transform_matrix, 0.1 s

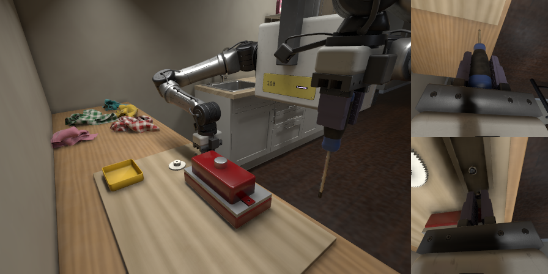R 355 -120 43, 0 0 -100, -100 3 0, 9. L 407 303 317, 0 0 -100, -100 3 0, 29. Base. Camera 761 436 427, -53 -75 -40, -80 59 -3
right matrix: -0.029 -1.000 0.003 0.355 -1.000 0.029 -0.002 -0.120 0.002 -0.003 -1.000 0.043; gripper: 0.009
left matrix: -0.030 -1.000 0.000 0.407 -1.000 0.030 -0.001 0.303 0.001 0.000 -1.000 0.317; gripper: 0.029
base: 0.000 0.000 0.000

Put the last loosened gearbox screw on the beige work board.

right matrix: -0.030 -1.000 0.003 0.355 -1.000 0.030 0.000 -0.120 0.000 -0.003 -1.000 0.035; gripper: 0.000
left matrix: -0.030 -1.000 0.000 0.407 -1.000 0.030 -0.001 0.303 0.001 0.000 -1.000 0.318; gripper: 0.000
